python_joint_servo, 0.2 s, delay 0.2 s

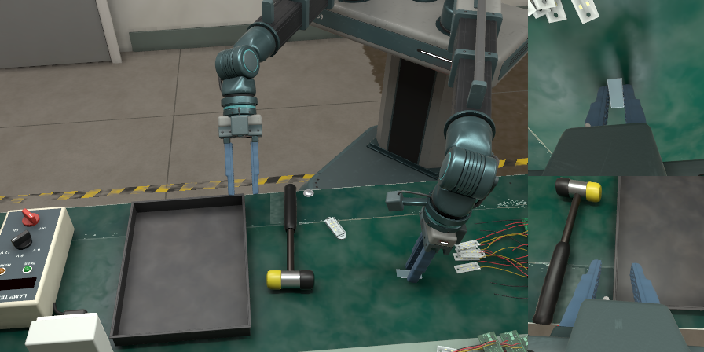R joints -13 109 114 25 -53 -39, 777 88 76, 51 47 -72, 69 -73 1, 34. L joints 24 123 156 10 -88 102, 694 414 14, 10 -15 -98, 81 59 -1, 16. Torso joints 510. Camera 1289 630 789, -53 -51 -68, -66 75 -4
right.servo_j([-0.235, 0.109, 0.114, 0.442, -0.923, -0.674])
right.gripper.move(0.034)
left.servo_j([0.423, 0.123, 0.156, 0.180, -1.540, 1.774])
left.gripper.move(0.016)
torso.move(0.510)

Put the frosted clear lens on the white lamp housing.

left.servo_j([0.441, 0.121, 0.154, 0.232, -1.529, 1.754])
left.gripper.move(0.012)
